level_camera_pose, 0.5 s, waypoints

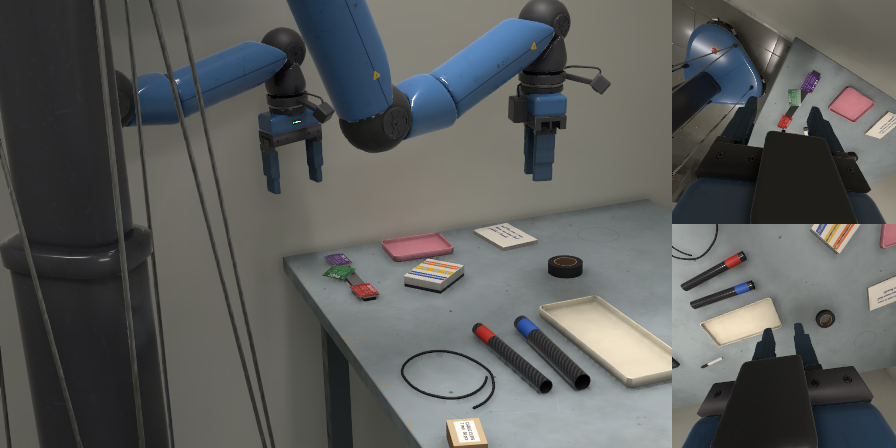R 283 512 1601, -3 100 -2, -15 2 99, 30. L -99 566 1779, 2 100 2, 83 -3 55, 73. Camera 1539, -2 34 94, 100 5 0
R571628650497600498485502599030 L475642695502600502583497555073

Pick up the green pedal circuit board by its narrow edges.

R564639658488599492505508600030 L484654692507600504600492501073
